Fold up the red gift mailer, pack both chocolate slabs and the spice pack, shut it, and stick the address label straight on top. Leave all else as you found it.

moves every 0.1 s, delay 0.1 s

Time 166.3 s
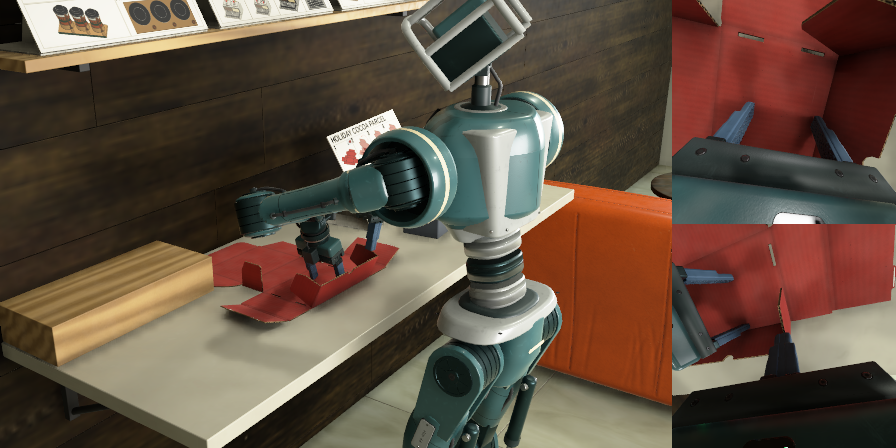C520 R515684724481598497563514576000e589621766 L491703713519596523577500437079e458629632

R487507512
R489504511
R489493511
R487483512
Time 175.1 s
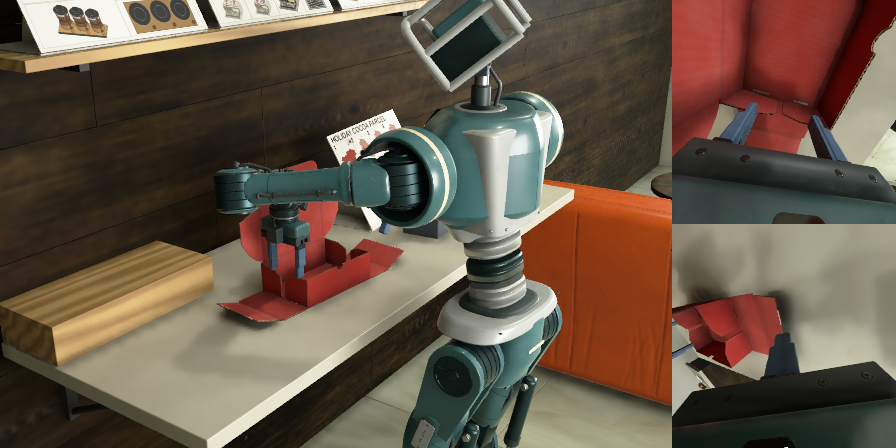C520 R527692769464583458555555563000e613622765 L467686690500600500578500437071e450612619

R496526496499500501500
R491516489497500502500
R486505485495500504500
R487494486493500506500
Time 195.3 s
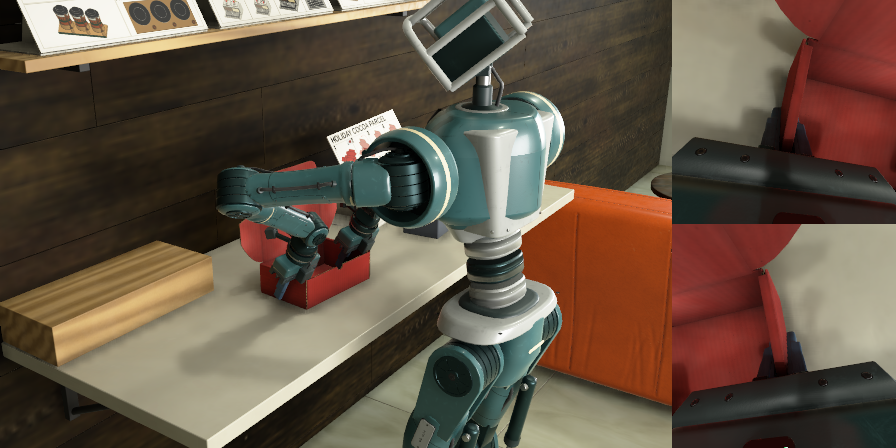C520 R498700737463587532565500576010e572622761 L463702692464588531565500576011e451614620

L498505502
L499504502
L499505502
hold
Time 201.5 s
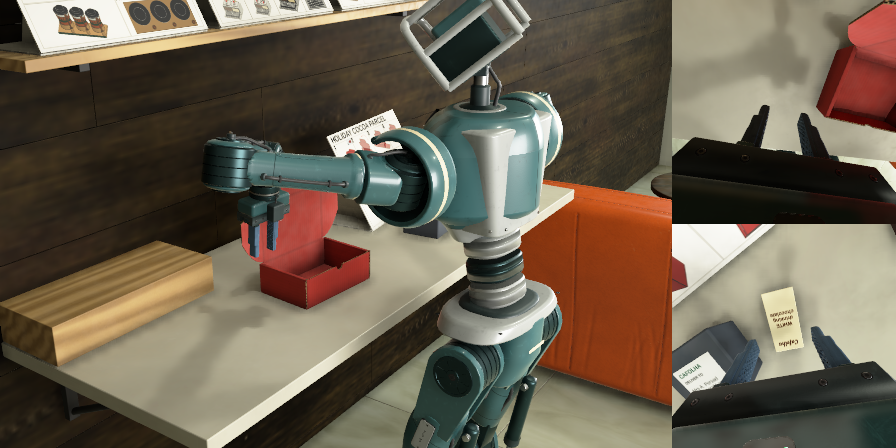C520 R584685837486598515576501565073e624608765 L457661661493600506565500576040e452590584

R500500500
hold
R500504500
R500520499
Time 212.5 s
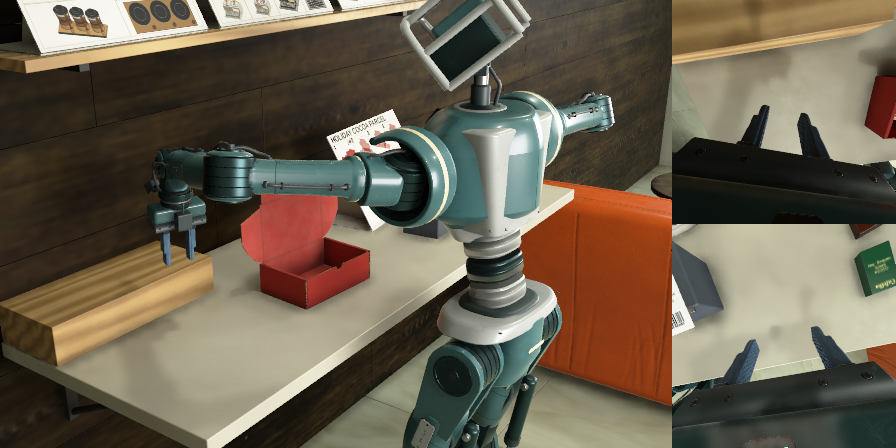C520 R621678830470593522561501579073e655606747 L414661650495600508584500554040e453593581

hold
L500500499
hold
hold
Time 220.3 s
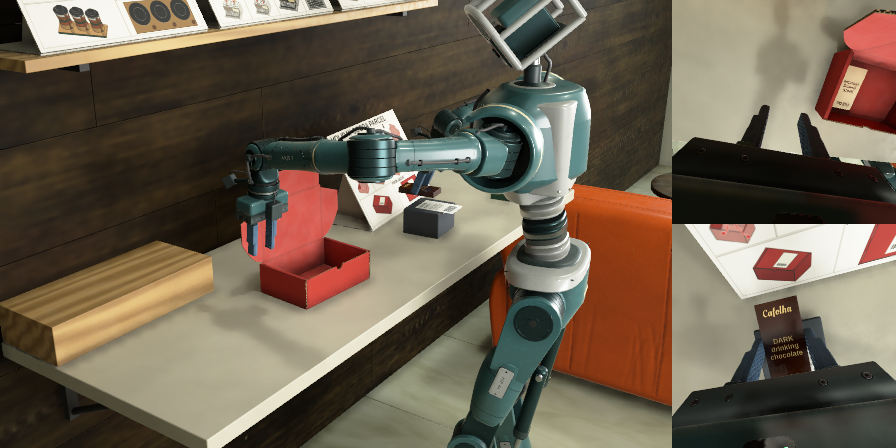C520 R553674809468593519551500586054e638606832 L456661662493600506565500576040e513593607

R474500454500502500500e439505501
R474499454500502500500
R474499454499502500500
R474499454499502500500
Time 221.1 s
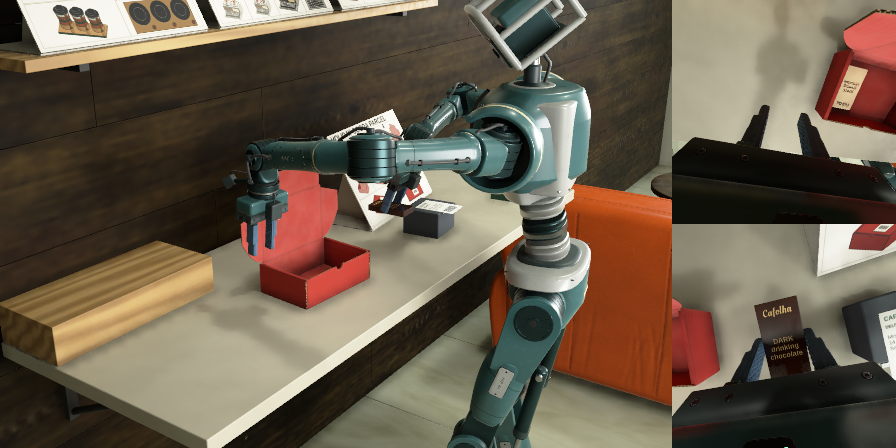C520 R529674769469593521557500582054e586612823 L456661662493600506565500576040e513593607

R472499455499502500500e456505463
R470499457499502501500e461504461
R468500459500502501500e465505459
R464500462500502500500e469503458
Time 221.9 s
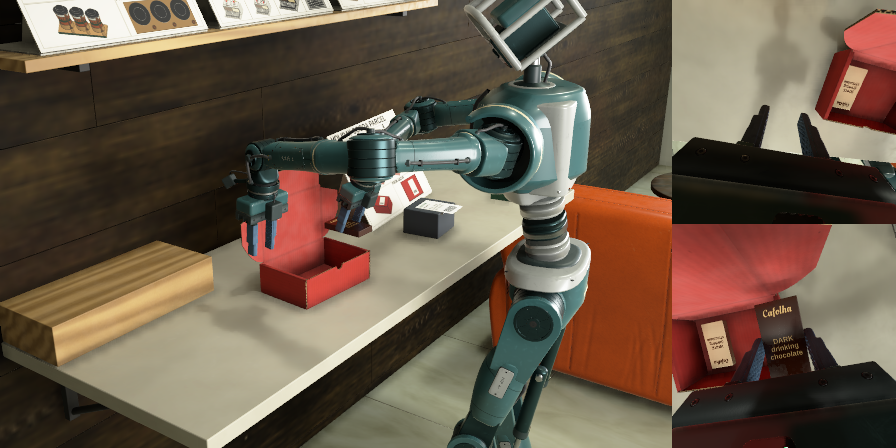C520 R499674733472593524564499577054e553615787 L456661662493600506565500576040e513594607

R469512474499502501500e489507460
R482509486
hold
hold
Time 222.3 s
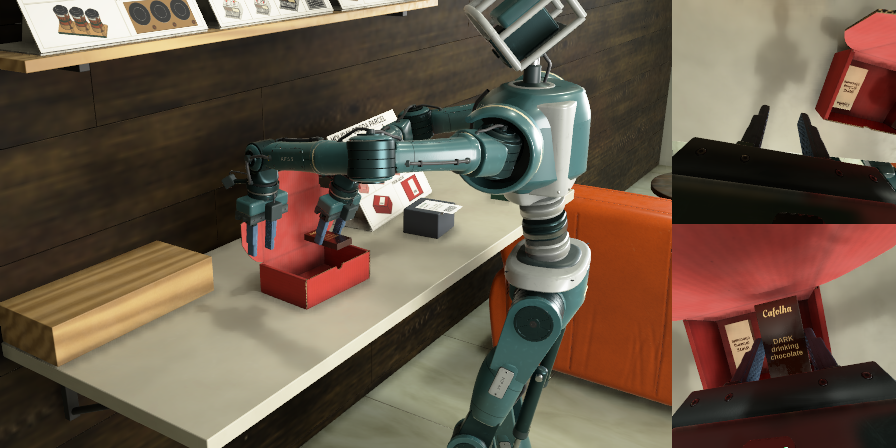C520 R489677724472593524566500575054e548617771 L456661662493600506565500576040e513594607

R500500501
R500503500
R501516498
R503529496500499500500
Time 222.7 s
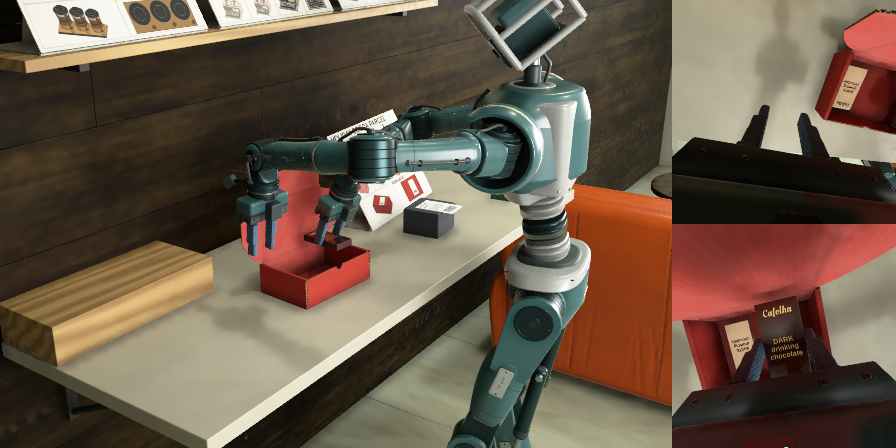C520 R489678724471593524566501575054e548617771 L456661662493600506565500576040e513594607

R502534497
R501532498
R500527499
R500521500e501508494
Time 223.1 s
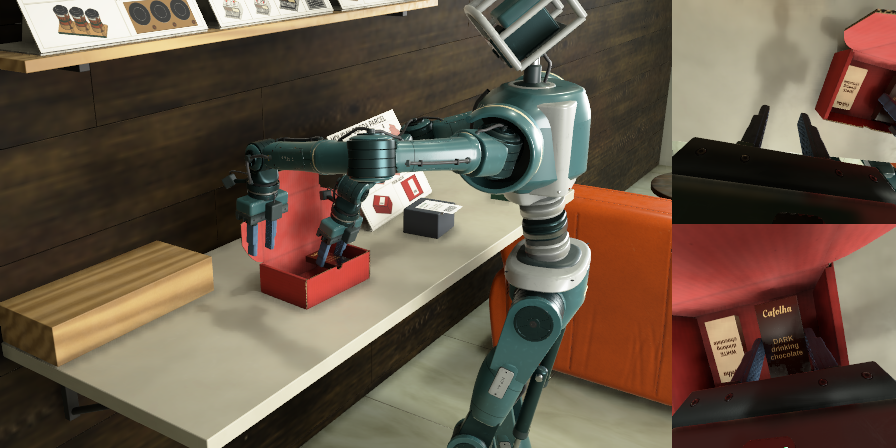C520 R490693723471593524565500576054e550625768 L456661662493600506565500576040e513594607

R500517500
R501514500500500500510
R500508500
R500502500
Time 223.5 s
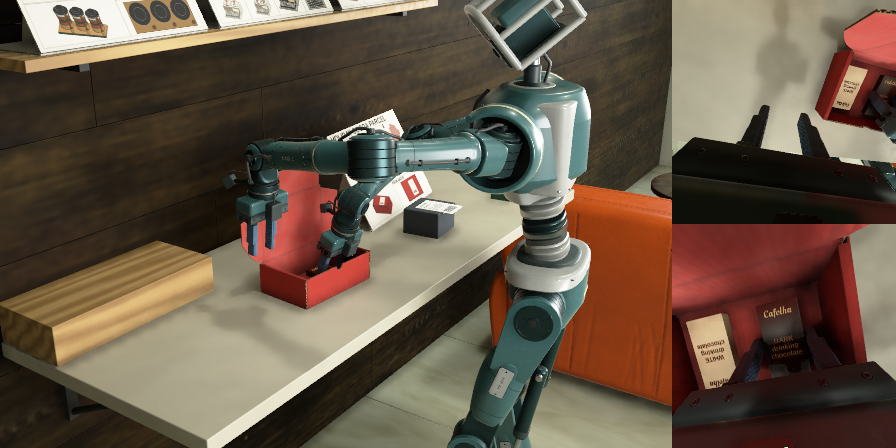C520 R490700723471593524565500576063e551628766 L456661662493600506565500576040e513594607

hold
hold
R500500500
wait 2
R500478500
R500456500
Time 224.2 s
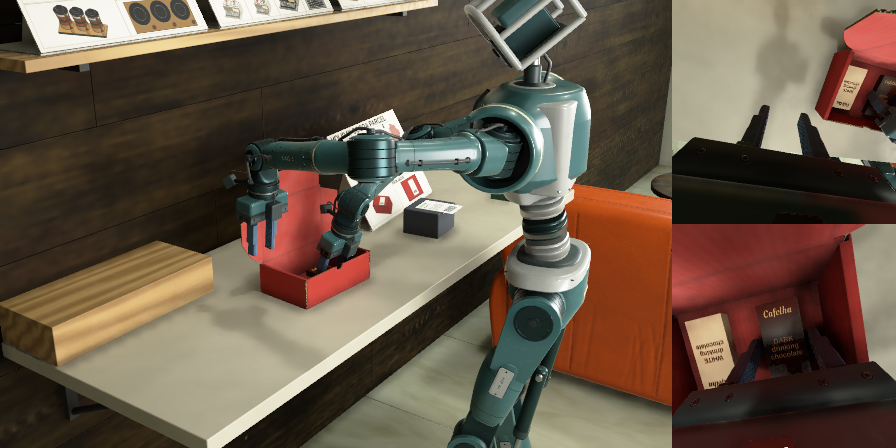C520 R490699723472593524565500576064e551629766 L456661662493600506565500576040e513594607

R501447502e493471511
R504451506
R515466518500500499500
R526482531499499498500
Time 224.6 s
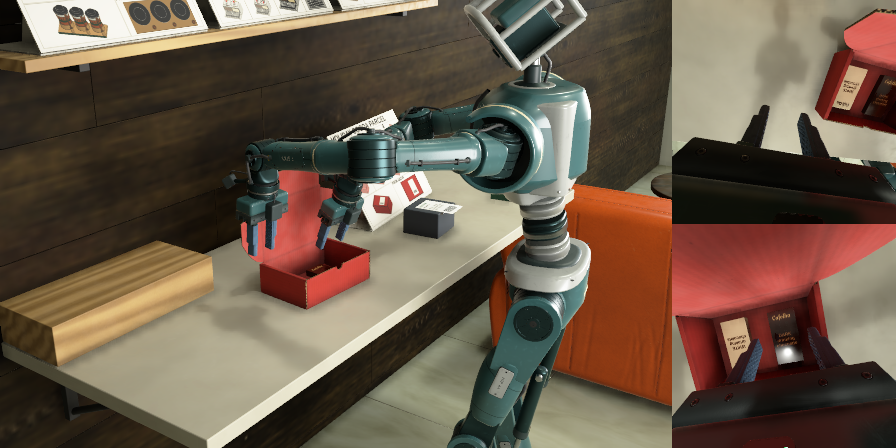C520 R491678725471593524565501576064e549618772 L456661662493600506565500576040e513594607

R532493538498499497500
R535498540499499497500e521497548
R535502539499499497500e524497545
R535502539499499497500e527497543
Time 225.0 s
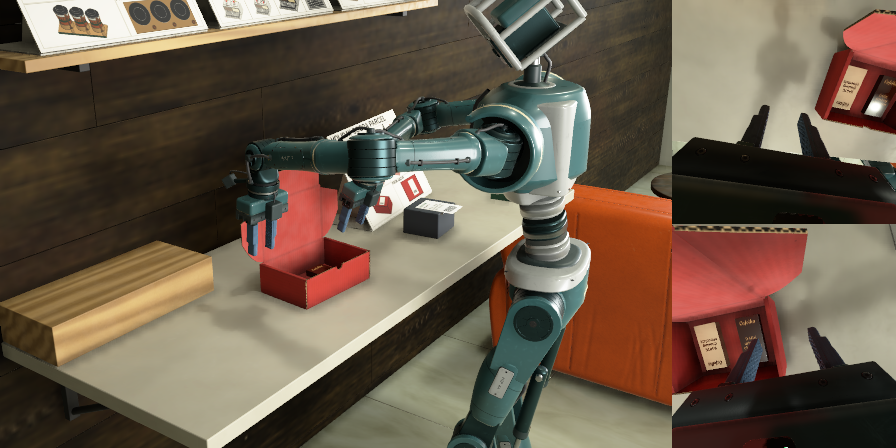C520 R506674741474594521563500577064e556616791 L456661662493600506565500576040e513593607

R536502540498499497500e531499541
R536501540498499497500e535498540
R536502540499499497500e538497538
R535501539499499497500e541495535
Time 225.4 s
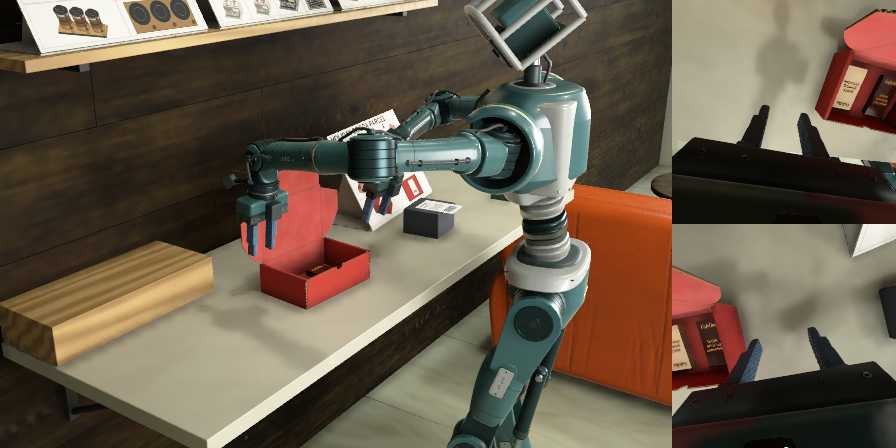C520 R521675758476595518562500579064e569615810 L456661662493600506565500576040e513594607

R535501539498499497500
R535501539499499497500
R535502539499499497500
R535501539499499497500
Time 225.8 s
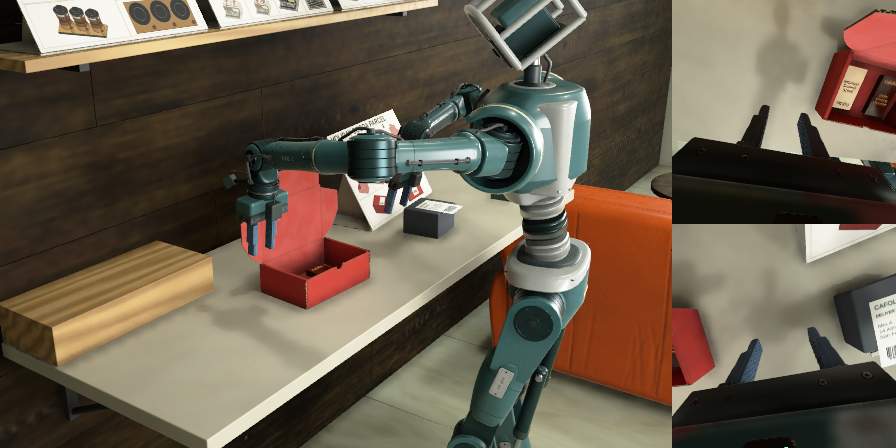C520 R536675775479597516560500580064e589613825 L456661662493600506565500576040e513594607

R535501539498499497500
R534501538498499497500
R534500538499499497500
R534500538499499498500
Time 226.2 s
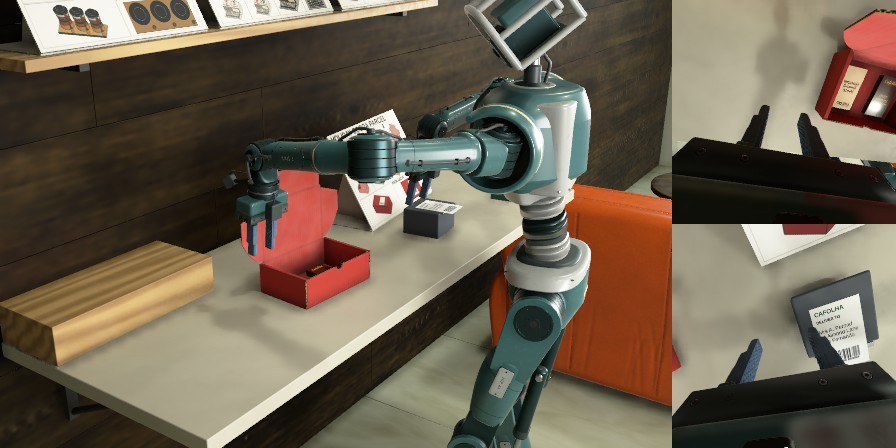C520 R552675792483598513559500581064e615610832 L456661662493600506565500576040e513594607

R534501538499499498500
R534501539499499497500
R534500539498499497500
R534500539498499497500
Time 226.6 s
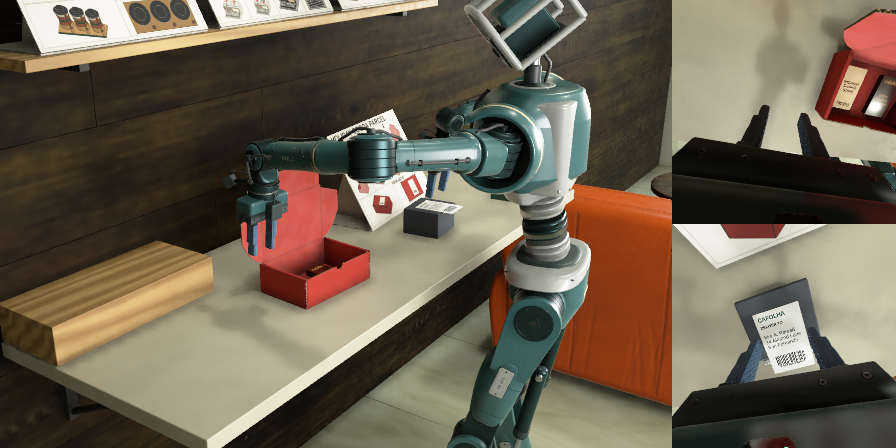C520 R567675810486598511558499582064e641606831 L456661662493600506565500576040e513594607

R534500538
R535500539499499498500e538493484
R534500539499499497500e532496484
R533500539498499497503e525498485
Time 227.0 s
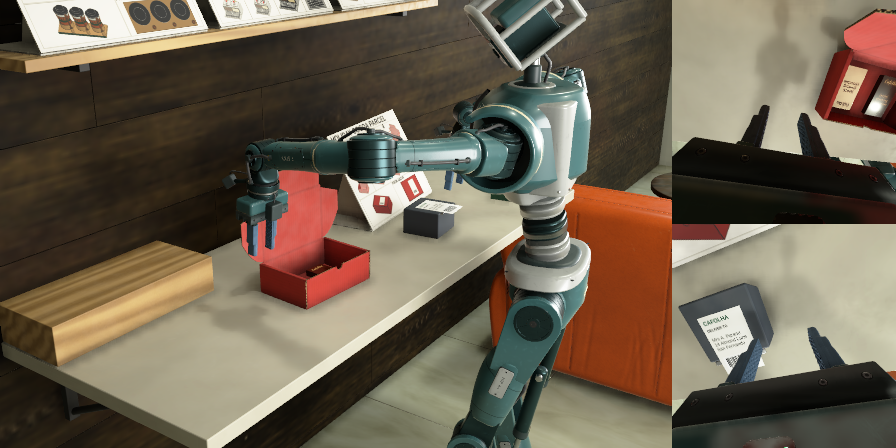C520 R583675826489599508556500583064e660602824 L456661662493600506565500576040e513594607

R534501539498499497500e522497486
R534501538499499498500e518497487
R534500539499499498500e513499490
R534500540499498497500
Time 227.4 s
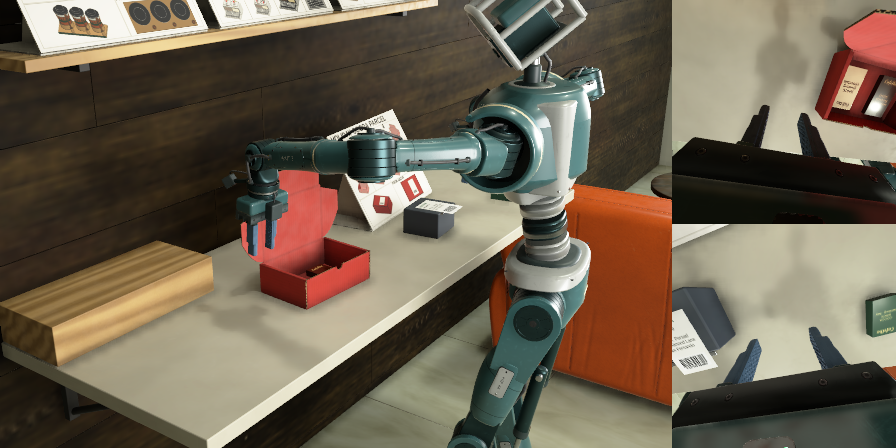C520 R598676843492600505555500583067e670601817 L456661662493600506565500576040e513593607

R534500539499498497500
R535501539499499497500
R535500540499499498500
R534500539499499498500
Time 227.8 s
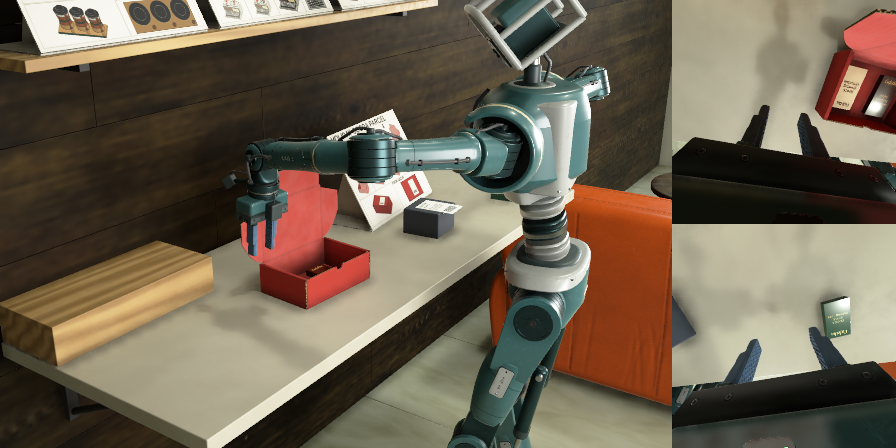C520 R614676861496600503553500585067e673600815 L456661662493600506565500576040e513593607

R533501538499499497500
R532505537499499497500e491506508
R525520528499499498500
R515533518
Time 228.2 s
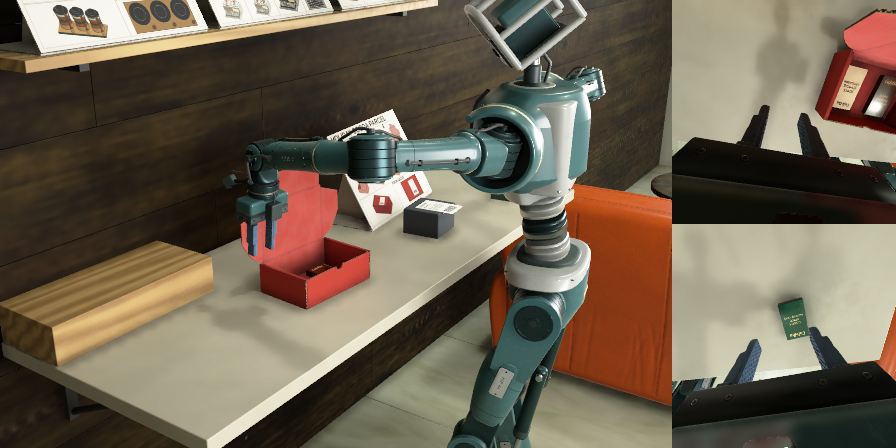C520 R628677877499600500552500585067e670601817 L456661662493600506565500576040e513594607

R507525508
R502508502
hold
hold
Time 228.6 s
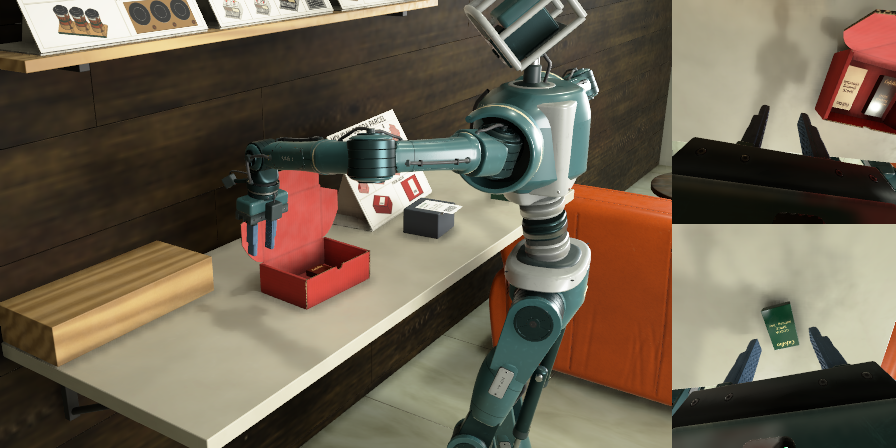C520 R631686880500600500552500586067e666602820 L456661662493600506565500576040e513594607

hold
hold
R496515499500499500500
R494529499499498500497
R495530500
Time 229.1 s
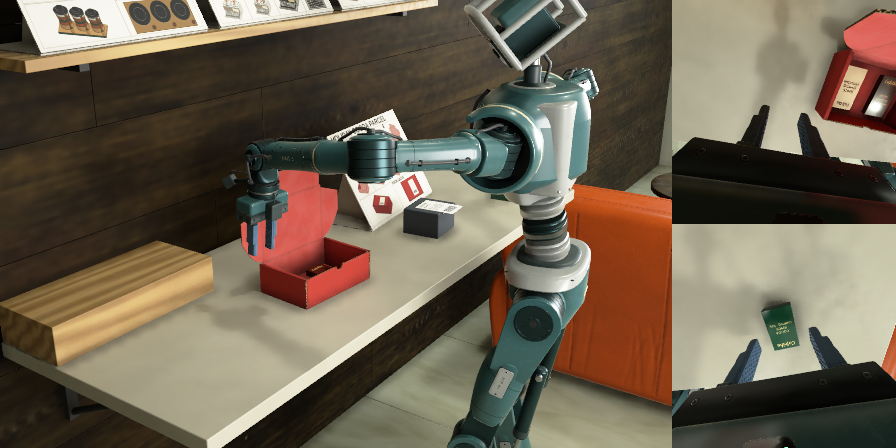C520 R631688880500600500551500586067e665603821 L456661662493600506565500576040e513594607

R498523500
R500519499
R500517500
R499511500
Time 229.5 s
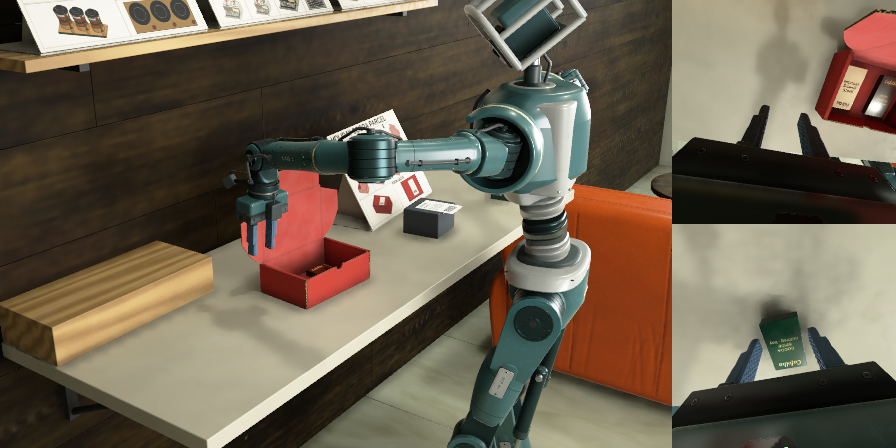C520 R629699880500600500550500587064e659604824 L456661662493600506565500576040e513594607

R500504500500500500497
hold
R500499500501500500492
hold
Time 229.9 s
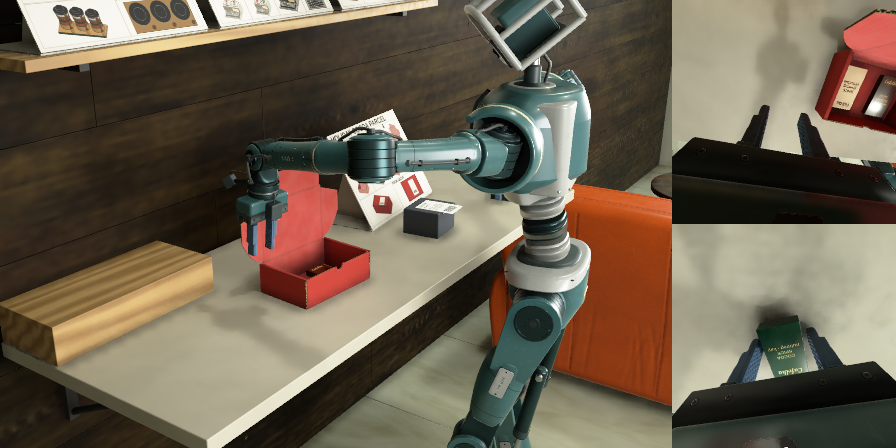C520 R629702880500600500550500587061e657605825 L456661662493600506565500576040e513594607

R500500500500500500492
hold
R500500500500500500492
hold
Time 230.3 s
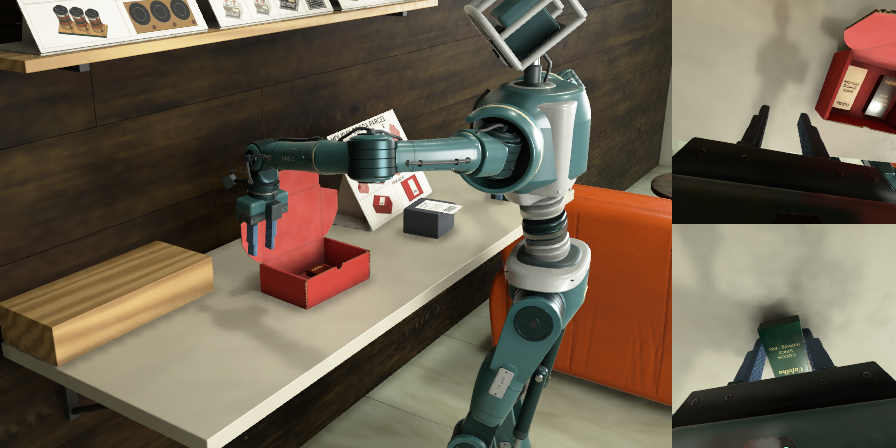C520 R629702880500600500550500587049e658605825 L456661662493600506565500576040e513594607

R500500500500500500492
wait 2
R499477500
R499454500
R499445497
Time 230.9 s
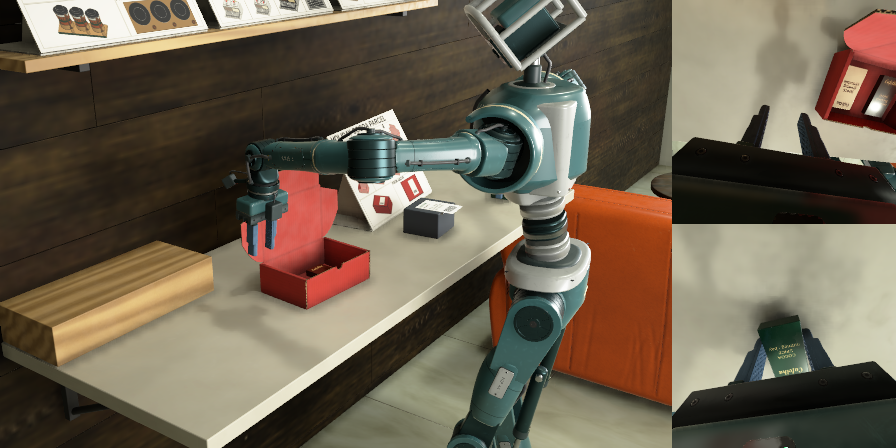C520 R629698880500600500550500587048e660604824 L456661662493600506565500576040e513594607

R495449491
R485464478e517499489
R475480465500501500500e514501490
R470491458
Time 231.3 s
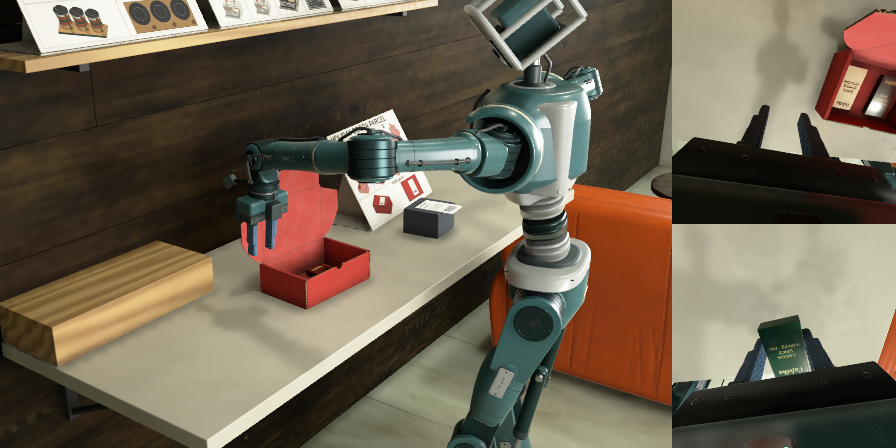C520 R626678875500600500550500586048e670601818 L456661662493600506565500576040e513594607

R470497456499501500500
R470500455499502500500
R469500455
R469499455499501500500
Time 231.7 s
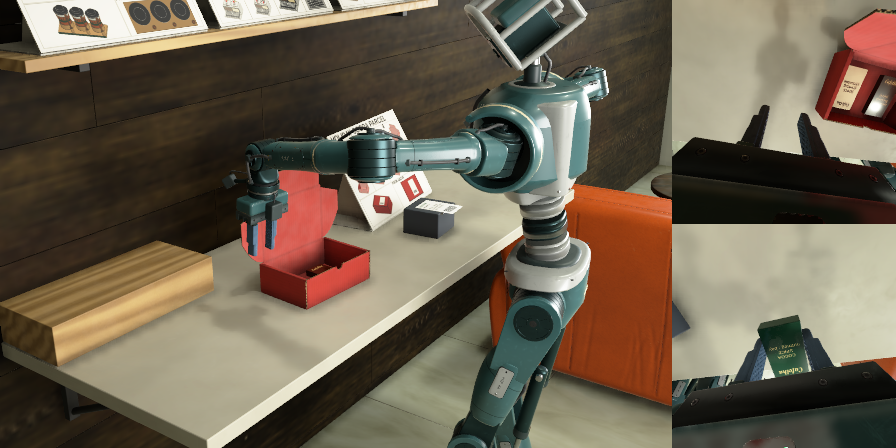C520 R612675856500600501552500585048e672600816 L456661662493600506565500576040e513593607

R469499455499502500500e492505507
R469500455
R469500456500501500500
R470499456500501500500
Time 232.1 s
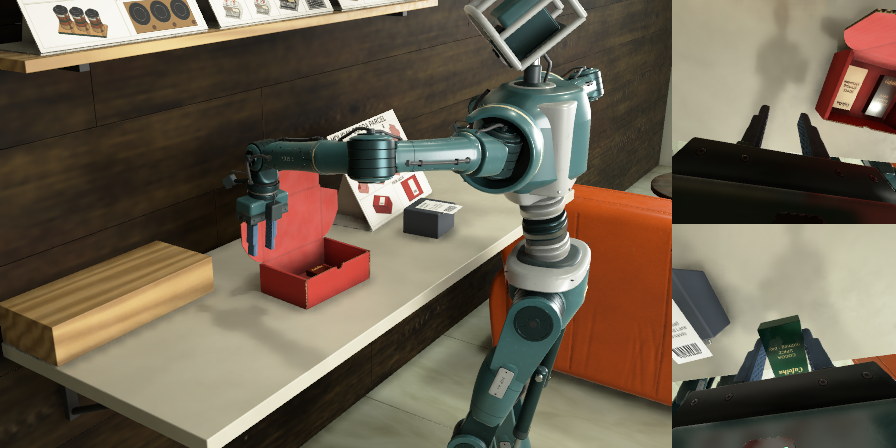C520 R598675837500600500554500584048e669602818 L456661662493600506565500576040e513594607

R470499456500502500500
R470500456
R469500456499501500500
R469499456499502501500
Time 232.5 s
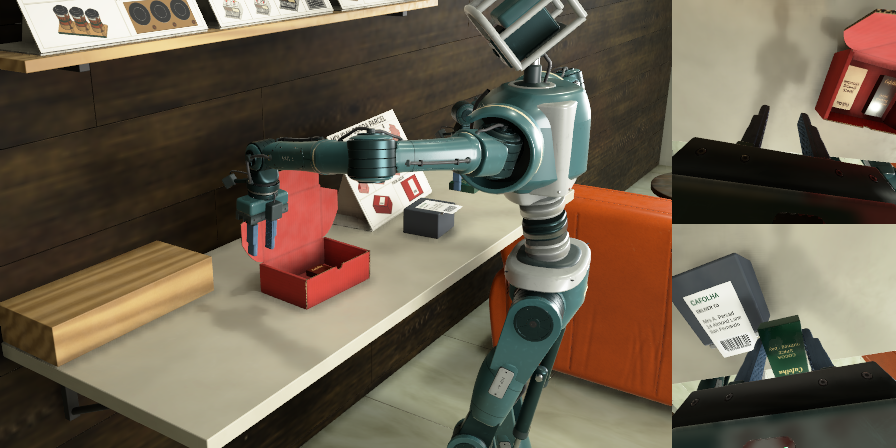C520 R585675817500600501556499583048e657603825 L456661662493600506565500576040e513594607

R469499457
R469499456500501500500e446507513
R470500456500501500500e441506508
R469499456500502500500e440507504
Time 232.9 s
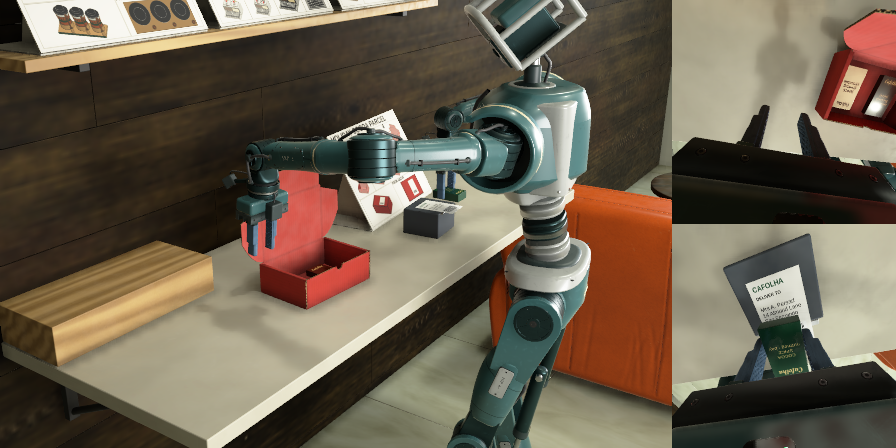C520 R571675798500600500557500582048e636607832 L456661662493600506565500576040e513594607

R469499457e439508498
R469499457499502500500e439508492
R470500457e441505487
R470500456500501501500
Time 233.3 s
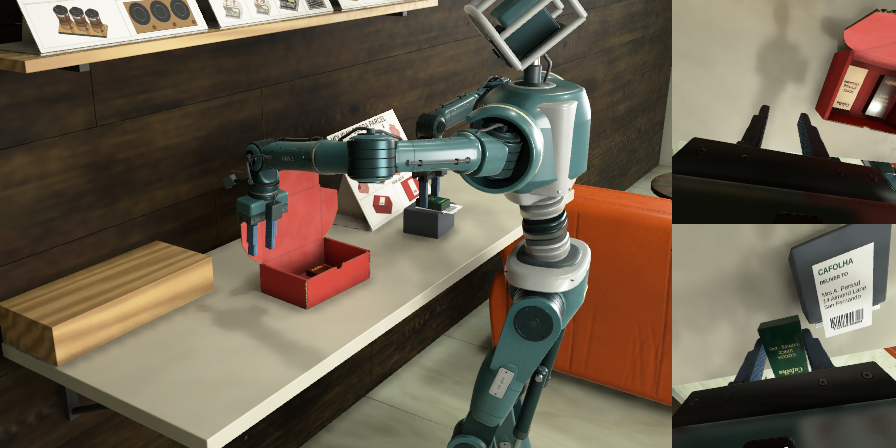C520 R557675778501600500560499580048e608610831 L456661662493600506565500576040e513594607

R468499456500501501500
R467499458
R465500460499502500500
R461500463
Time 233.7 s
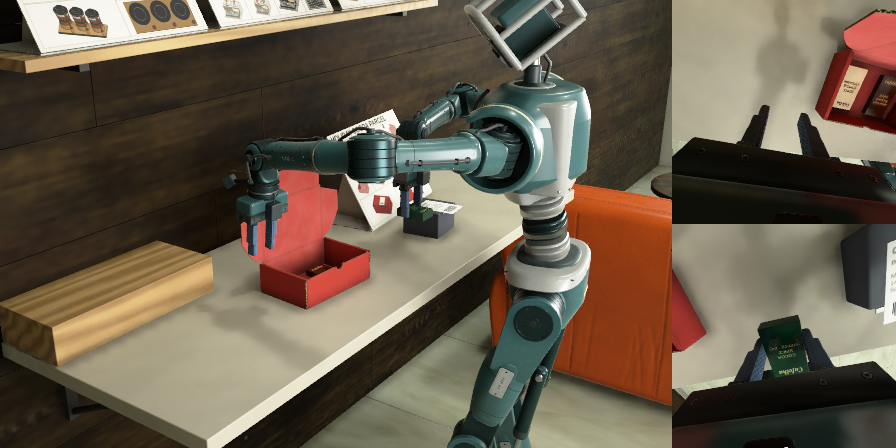C520 R542674759500600500561500579048e583613821 L456661662493600506565500576040e513594607

R458500468500501501500
R455500471500501501500e465499465
R453500473500501501500e468498463
R452499474500501501500e471499461
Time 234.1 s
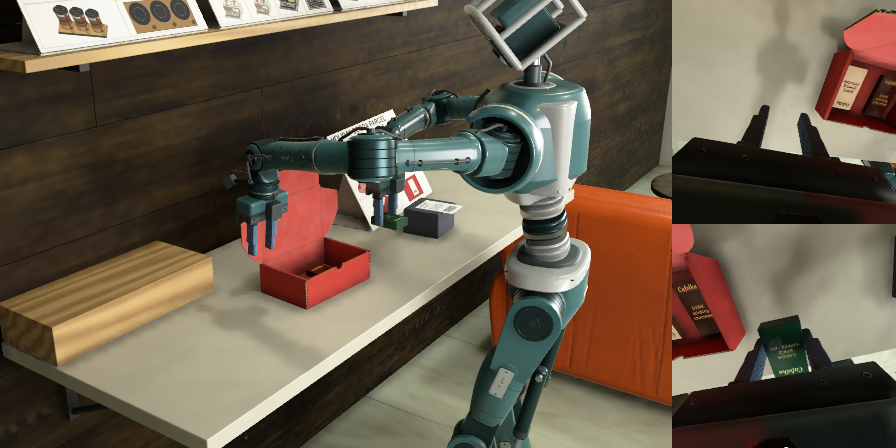C520 R524675744501600500563499578048e565614806 L456661662493600506565500576040e513594607

R451499475e474501459
R451500476500501501500e477499457
R452502476
R456507477500501501500
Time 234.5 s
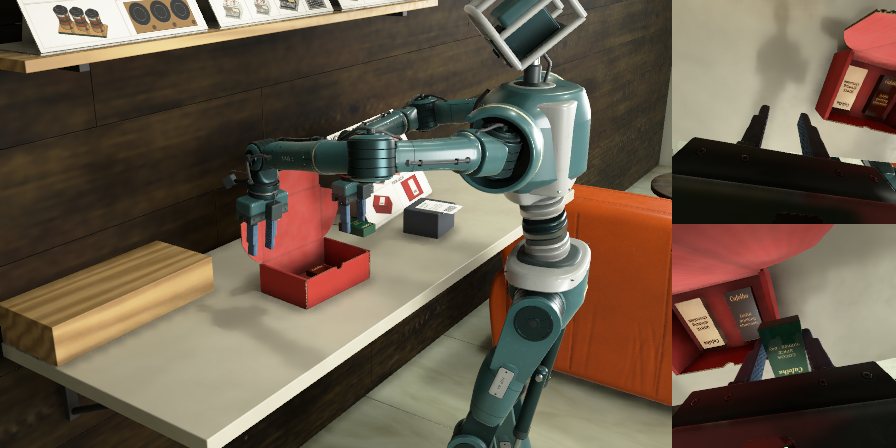C520 R503674732501600500564499577048e553614787 L456661662493600506565500576040e513593607

R463512482
R478510490
R492504498
hold
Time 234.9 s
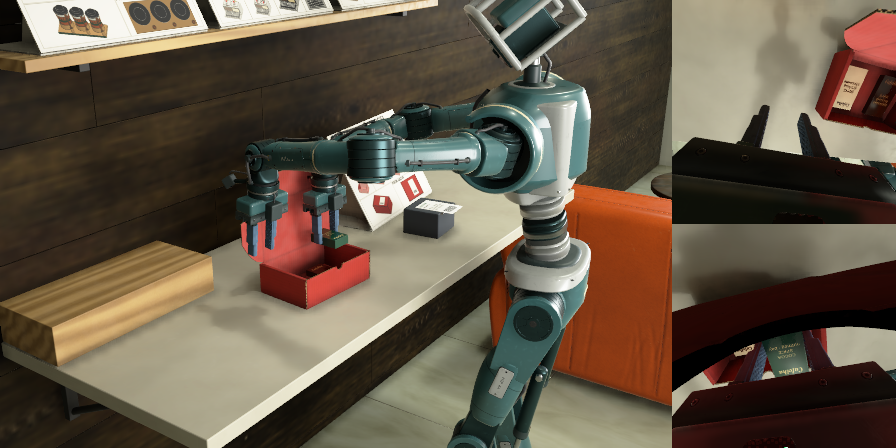C520 R488678724501600500565499576048e548615769 L456661662493600506565500576040e513593607

hold
hold
R500500501
R500509501
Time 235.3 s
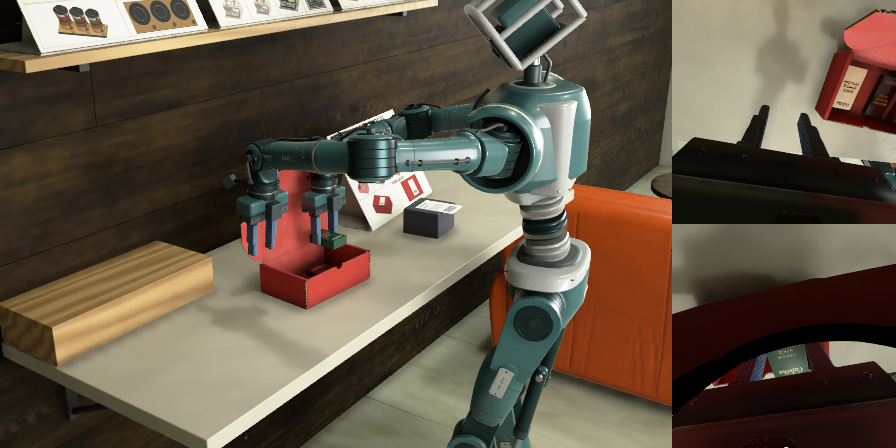C520 R488678724500600500565500576048e548616769 L456661662493600506565500576040e513593607

R499526500
R499536499
R500532499
R500525500
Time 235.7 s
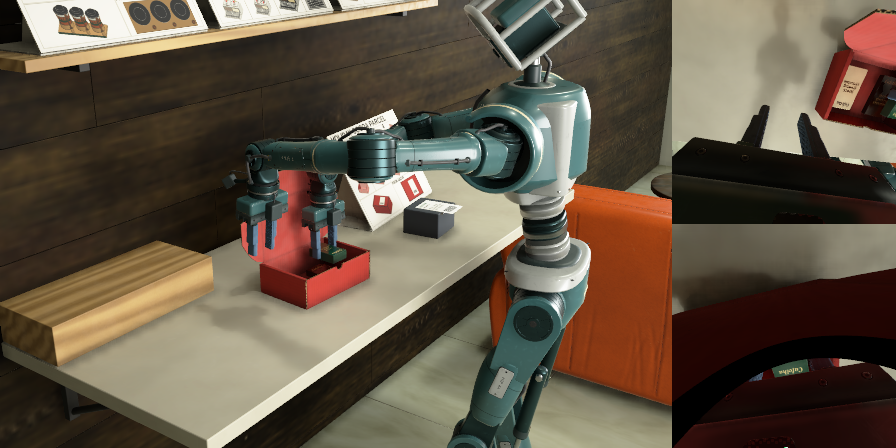C520 R488689725500600501565499576048e548621766 L456661662493600506565500576040e513593607

R500521500
R500514499499500500510
R500506499
hold
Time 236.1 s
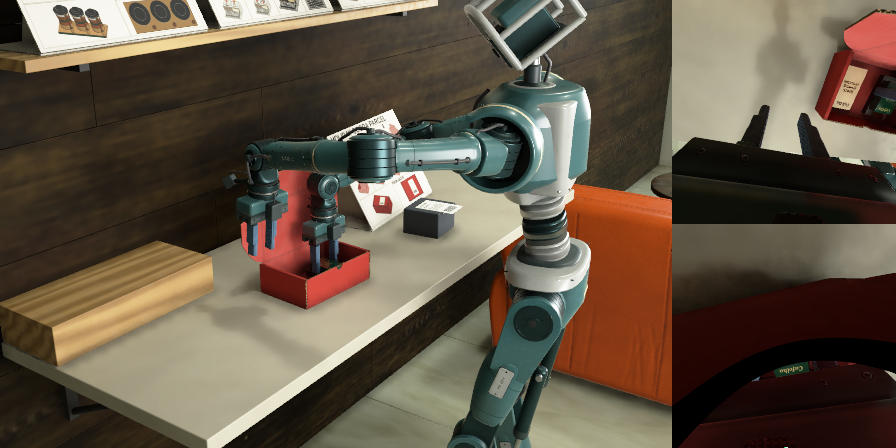C520 R488697724500600500565500576058e549626764 L456661662493600506565500576040e513593607

hold
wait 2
R500478501e497485509 L517498511
R501456501 L534495522
R506448504501500501500 L540494526
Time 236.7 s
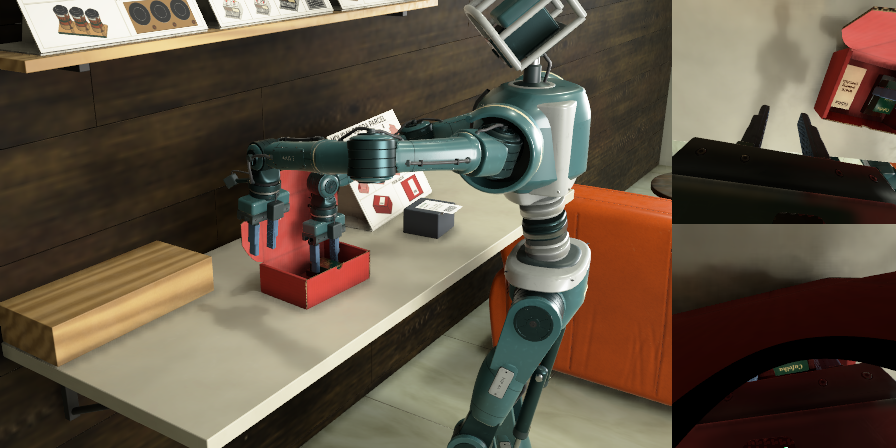C520 R487694724500600500565500576058e549623765 L459661664493600506565500576040e514593607

R513453508501500501495 L538495524e501494500
R524466515501500501500 L523497514
R536477521501500501493 L507499505
R542483525502500501500e518489548
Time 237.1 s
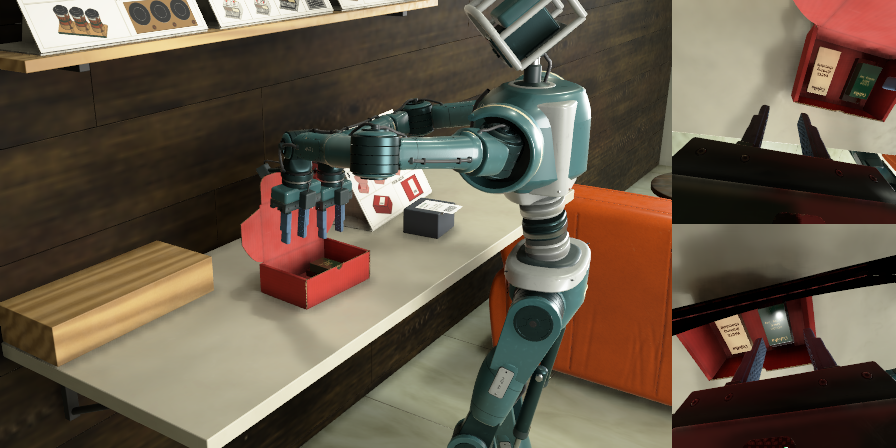C520 R494674728498600501565501576053e550613778 L474659673493600506565500576040e514591606

R543484526502500501495e519488543
R543485525502500501500e521490539
R543485525502501501496e524490538
R543485525501501501500 L500500500
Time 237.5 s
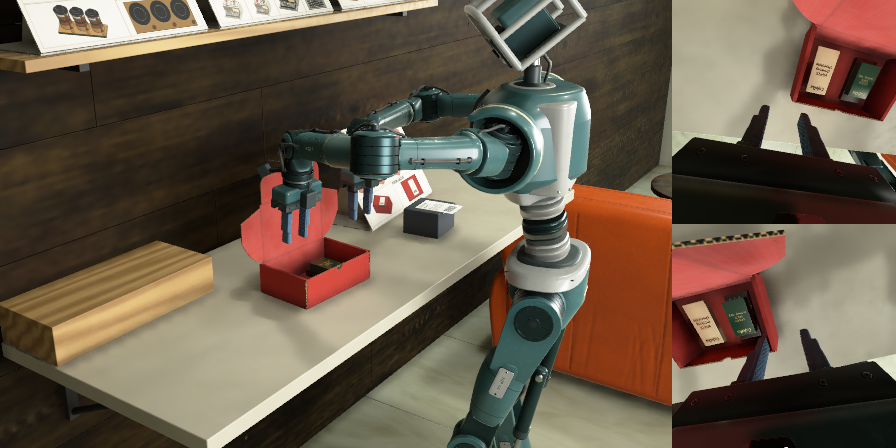C520 R512666739495600504565500576044e558609798 L474659674493600506565500576040e514592606

R541485523501500501500
R525491514
hold
R500501500501500499500
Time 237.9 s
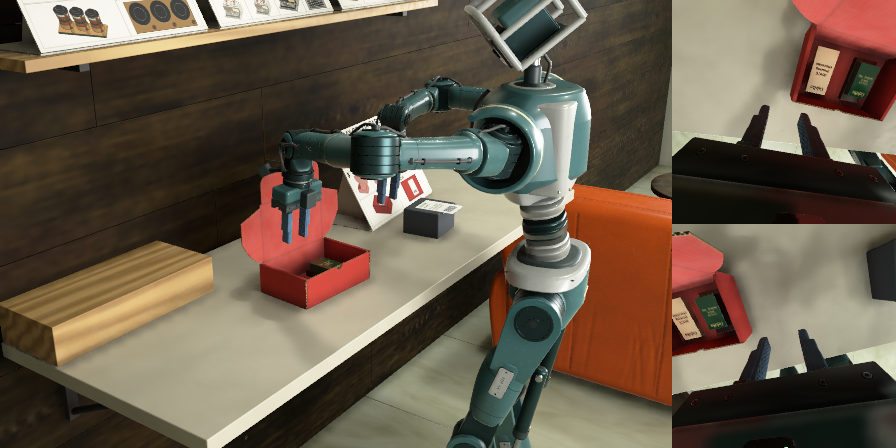C520 R528660747492600505565501576040e568605810 L474659674493600506565500576040e514592606

hold
hold
B500502499
B500506496
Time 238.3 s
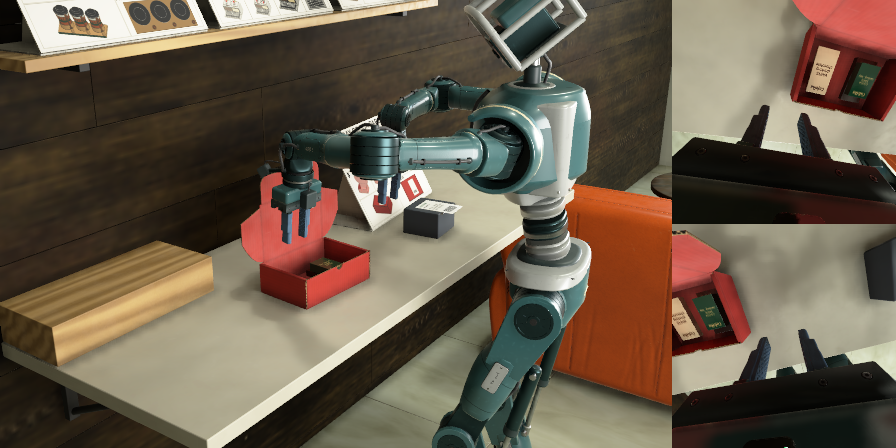C520 R528661747493600506565500576040e568605810 L474659673493600506565500576040e514592606

B501511493
B501515491
B501518489
B501522487
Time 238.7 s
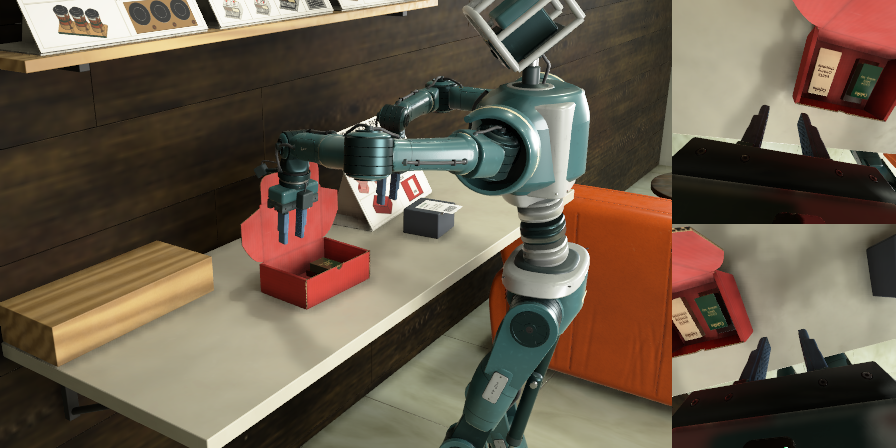C520 R527661745493600506567500575040e568605807 L471659672493600506567500574040e511592604

B501525485
B502528483
B502531481
B502533479
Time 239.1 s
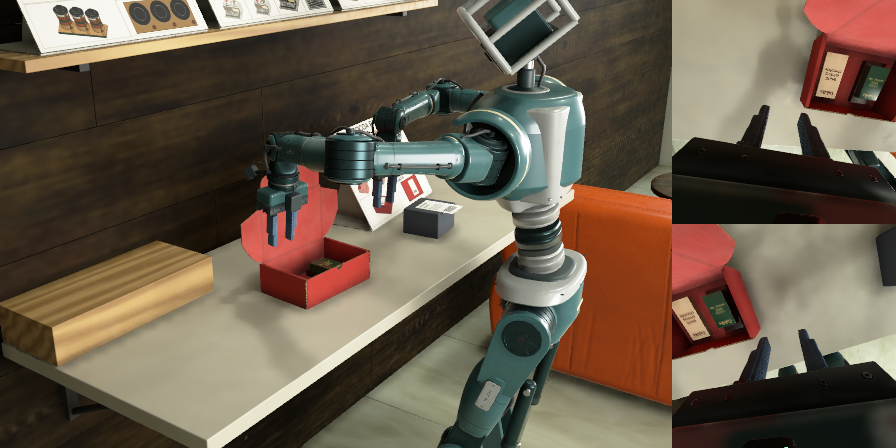C520 R524661739494600506570500572040e568605799 L465659669494600506570500571040e502592599

R500500500 B502535478
B502536478
B502537477
B503537477
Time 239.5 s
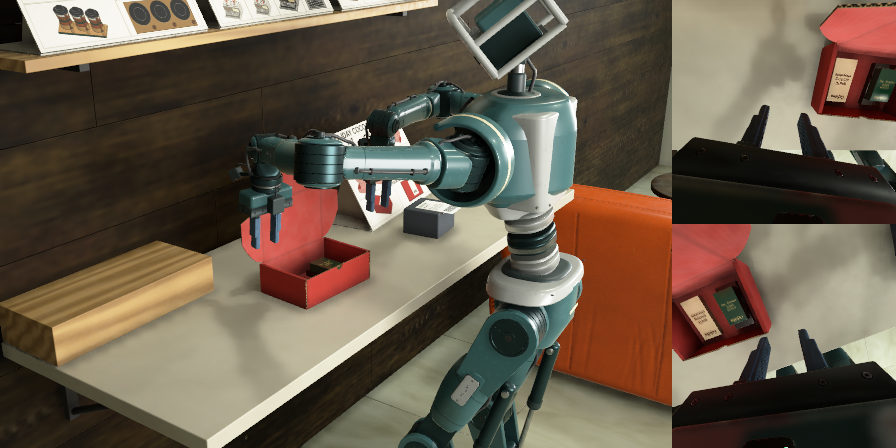C520 R520661732494600507574500567040e568605788 L457659665494600507575500567040e488592593

B503537477
B502537477
B502536478
B502535479
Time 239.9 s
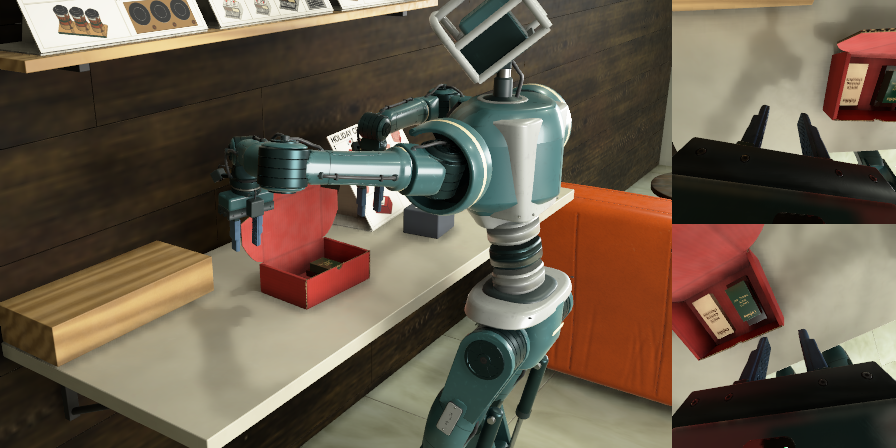C520 R515661724495600507579500561040e566605777 L447659662495600507579500561040e473592588

B502532481
B502529482
B502527483
B501524485
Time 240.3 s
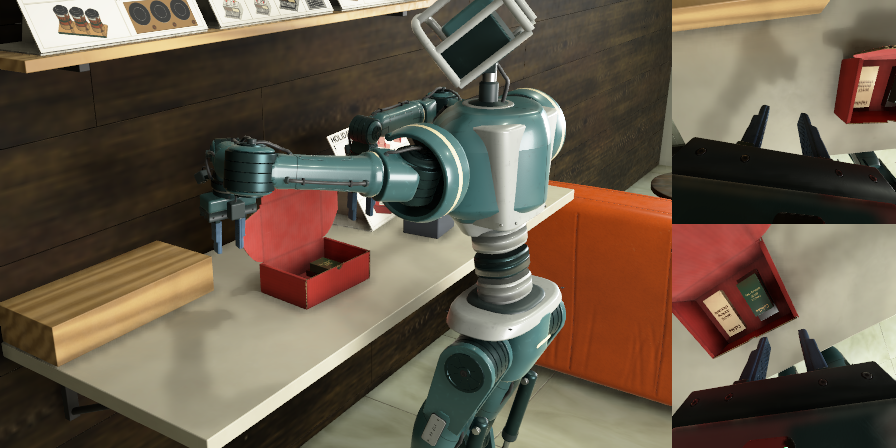C520 R510661717495600507583500556040e564605767 L438659659495600507583500556040e460592583

B501521488
B501517490
B501513492
B500508495
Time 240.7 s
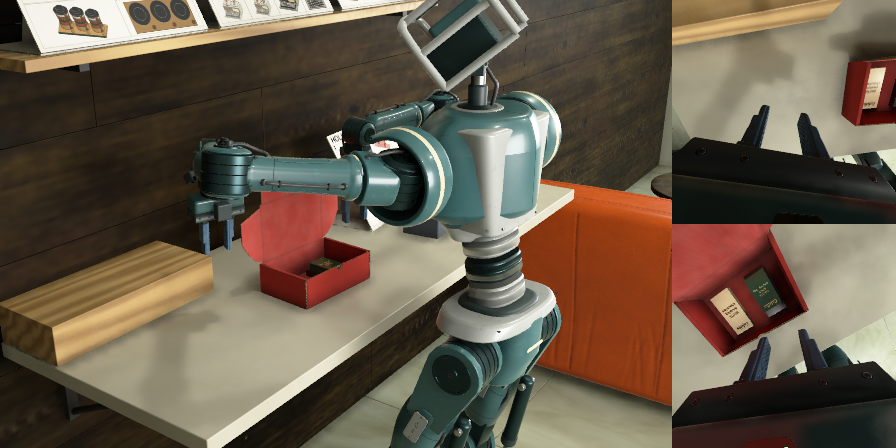C520 R506661712495600508585500553040e563605760 L432659658495600508585500553040e451592581

B500504497
hold
hold
hold
